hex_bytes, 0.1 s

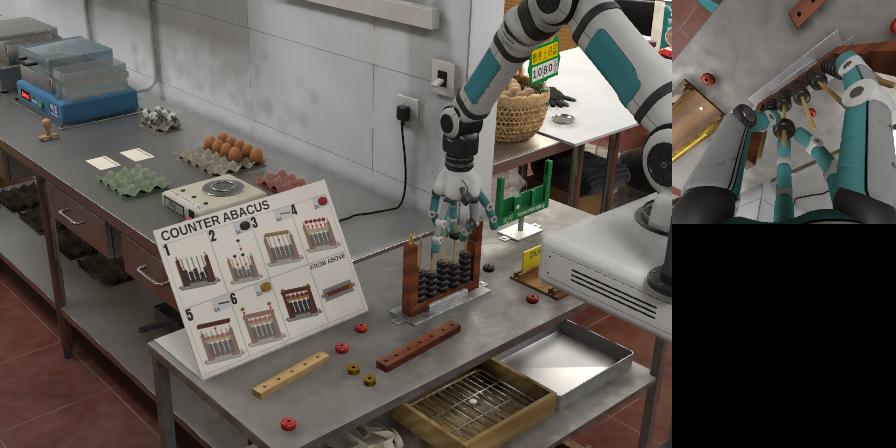R 256 824 1780, 0 100 0, -63 0 78, 24, tips 0 -20 147, 90 -29 144, 12 16 146, -11 15 146, -89 -29 145. Base. Camera 987, 0 41 91, 100 0 0

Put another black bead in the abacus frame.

80280387D800800800D7E800800800800800800800800800800800800800800800800800800
